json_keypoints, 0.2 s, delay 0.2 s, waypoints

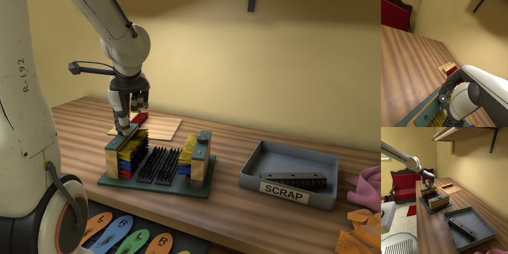R 521 181 124, 4 1 -100, 83 56 4, 19, tips 12 47 175, 33 86 178, 11 88 178, -15 61 79, -31 59 72. Base. Camera -147 -295 461, 86 35 -38, 39 -92 4
{"arm": {"points": [516.0, 179.8, 244.2, 504.8, 170.2, 123.5, 536.6, 191.9, 125.0], "thumb": [11.6, 47.0, 175.1], "index": [32.7, 86.2, 178.1], "middle": [10.8, 87.5, 177.7], "ring": [-14.7, 60.5, 79.4], "little": [-31.1, 59.1, 72.2]}, "base": [0.0, 0.0, 0.000]}

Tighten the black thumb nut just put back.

{"arm": {"points": [513.8, 180.1, 244.2, 499.5, 169.7, 123.4, 536.7, 194.5, 125.2], "thumb": [11.6, 43.1, 175.3], "index": [32.7, 89.8, 178.4], "middle": [12.0, 90.4, 178.2], "ring": [-14.7, 60.8, 79.1], "little": [-30.4, 59.0, 72.2]}, "base": [-0.4, 0.1, 0.001]}
